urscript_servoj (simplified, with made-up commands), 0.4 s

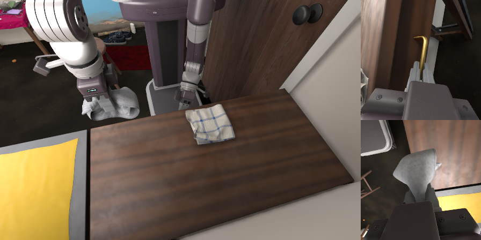R joints 13 40 6 86 0 48 -103, 515 -293 268, -1 0 -100, 100 0 -1, 21. L joints -32 66 31 84 0 -52 -69, 487 -83 42, 66 -42 -62, -68 1 -73, 9. Torso joints 675. Base. Camera 828 -184 643, -49 15 -86, 26 97 2
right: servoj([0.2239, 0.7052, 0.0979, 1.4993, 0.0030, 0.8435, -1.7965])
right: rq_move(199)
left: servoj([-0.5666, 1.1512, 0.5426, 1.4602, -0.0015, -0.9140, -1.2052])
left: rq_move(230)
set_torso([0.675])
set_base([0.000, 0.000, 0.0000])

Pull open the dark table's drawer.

right: servoj([0.2240, 0.7000, 0.0993, 1.5052, 0.0032, 0.8403, -1.7971])
right: rq_move(209)
left: servoj([-0.5834, 1.1236, 0.5728, 1.5023, -0.0087, -0.9530, -1.1802])
left: rq_move(255)
set_base([0.000, 0.000, 0.0001])
